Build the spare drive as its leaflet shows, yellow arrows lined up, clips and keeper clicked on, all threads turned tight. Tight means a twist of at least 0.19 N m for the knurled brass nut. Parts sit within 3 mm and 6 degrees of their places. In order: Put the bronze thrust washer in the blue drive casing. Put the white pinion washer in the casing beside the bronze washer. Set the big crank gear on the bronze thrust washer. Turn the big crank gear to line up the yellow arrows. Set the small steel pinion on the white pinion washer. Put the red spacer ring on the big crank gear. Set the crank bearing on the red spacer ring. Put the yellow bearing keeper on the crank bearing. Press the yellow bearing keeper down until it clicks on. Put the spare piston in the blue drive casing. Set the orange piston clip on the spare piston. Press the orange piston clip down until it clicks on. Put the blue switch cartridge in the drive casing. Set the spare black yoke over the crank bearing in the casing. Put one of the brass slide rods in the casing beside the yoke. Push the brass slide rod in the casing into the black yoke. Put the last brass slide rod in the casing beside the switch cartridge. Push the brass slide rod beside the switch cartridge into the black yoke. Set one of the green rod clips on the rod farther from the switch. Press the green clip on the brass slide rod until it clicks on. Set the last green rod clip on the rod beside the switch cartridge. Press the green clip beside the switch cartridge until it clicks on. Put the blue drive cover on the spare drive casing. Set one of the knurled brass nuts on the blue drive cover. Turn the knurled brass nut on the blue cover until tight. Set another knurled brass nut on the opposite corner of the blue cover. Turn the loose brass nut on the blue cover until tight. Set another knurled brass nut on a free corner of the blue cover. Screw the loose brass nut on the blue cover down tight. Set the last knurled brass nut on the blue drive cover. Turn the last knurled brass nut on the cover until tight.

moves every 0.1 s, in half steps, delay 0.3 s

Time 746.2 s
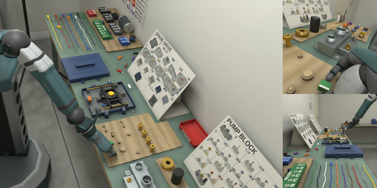C541 R500767455542587525556497417016t515525624i515569625m507544574e403660489

Rt500501500i500499500
Rt500504498i501495498m500500499
Rm500500497
Rt500506499i500494499
Rt500506499m500500497
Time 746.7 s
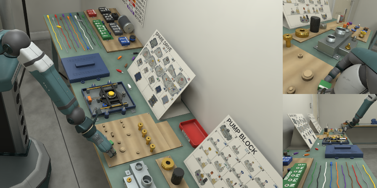C541 R500767455542587525556497417006t516531625i516561626m507544574e403660489

Rm500500497
Rm500500497
hold
Rm500500497
hold
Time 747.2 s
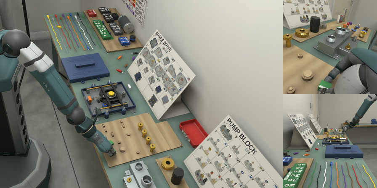C541 R500767455542587525556497417005t515531624i516560626m507544568e403660489

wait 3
R500488500
R500474502
R495452515500498500500
R487440531500496500500
R477442556500492500500
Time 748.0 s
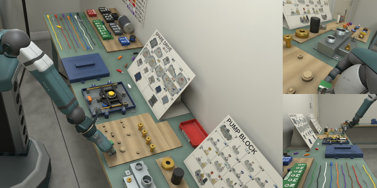C541 R500764455542587525556496417005t515531624i516560626m507544566e403658489

R468456580500490500500i501494498
R463472594500488502500t501507498i501493497m500501499
R462482600500486502500t501508498i501492497m500501498
R462490602500486500500t501509497i501492497m500501498
R462494602500484500500t501510497i501491497m500500498
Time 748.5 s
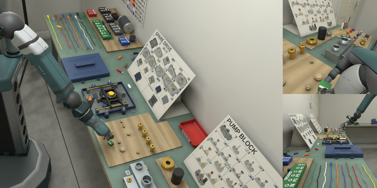C541 R495753468541587527561496421005t515531624i516560625m507544566e398646495

R462496604500484502500
R460496604500484502500
R460496604502484500500
R462496604500482500500
R462496604500480502500
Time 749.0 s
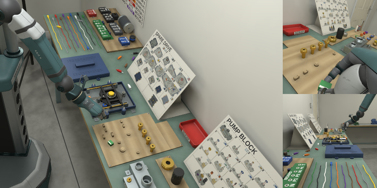C541 R483750497536587533572496431005t515532624i516559625m507545563e392635508

R462494604500480502500
R462494604502480500500
R462496602502480500500
R463496596500480500500
R468496587500482500500
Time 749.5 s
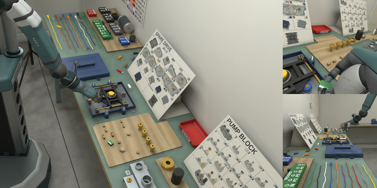C541 R473749523530587538583496444005t515532624i516559625m507545563e388629518

R476496565502488502500
R484498544502492502500
R492500523
R497500508500498500500
hold
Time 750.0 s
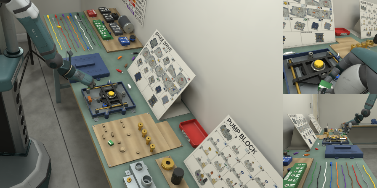C541 R466748540525587542589497454005t515532624i516559625m507545563e385627525

R500500502
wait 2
B502500503
B508500510
B517500520
B526501530
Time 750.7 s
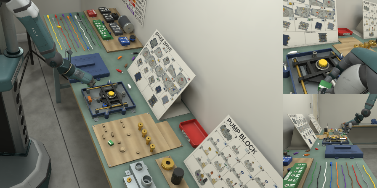C541 R465748542524587542590497456005t515532624i516559625m507545563e385627526

R500500498 B535501539
B543502547
R500500500 B550502556
B556503565
R500500502 B561504572
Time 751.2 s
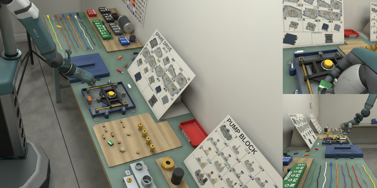C541 R465748545520587544593497464005t515532624i516559625m507545563e387627521

B564504578
B566504579
B568505582
B568505583
B567505581
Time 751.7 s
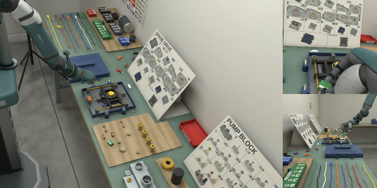C541 R464748548507587548600497491005t515532624i516559625m507545563e396627503

B564505577
B560504572
B555504565
B549503559
B542503550
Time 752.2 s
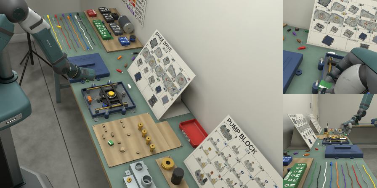C541 R461748552494587548598497517005t515532624i516559625m507545563e406627491

B534502540
B525501529
R500498500 B516501517
B507501508
R500500498
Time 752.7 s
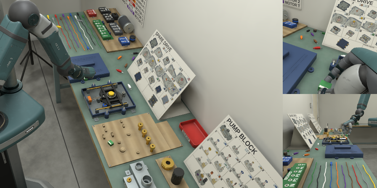C541 R458748554484587546593497537005t515532624i516559625m507545563e417627483

hold
R500500500
hold
hold
hold
